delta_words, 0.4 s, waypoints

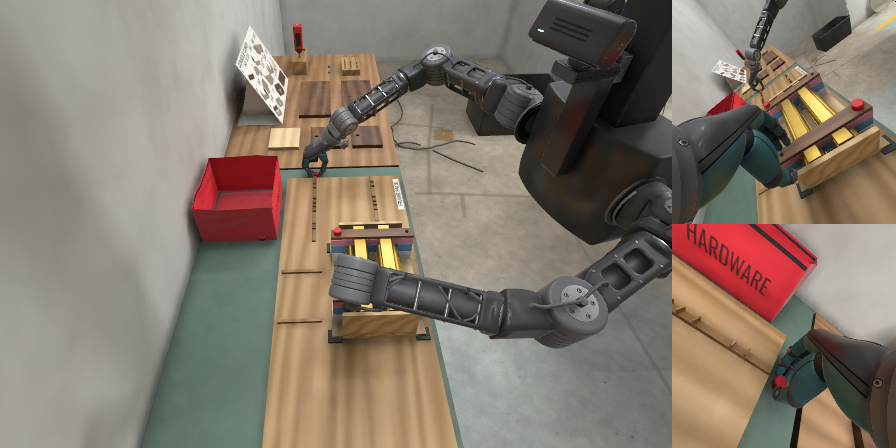R -85 900 1172, 0 100 1, -100 0 -3, 15, tips 15 30 124, 24 60 125, 6 60 125, -10 40 65. L 32 730 515, 0 100 1, 4 1 -100, 36, tips 15 -21 124, 24 -72 125, 6 -73 126, -10 -41 66. Base. Camera 1698, -1 70 71, 100 1 0

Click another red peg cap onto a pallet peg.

R up 4 close 15t503525491i498487495m499488495r500500495 L right 0 tipaway 0 open 1t500502500i500501500m500501500r500500500 B500500500
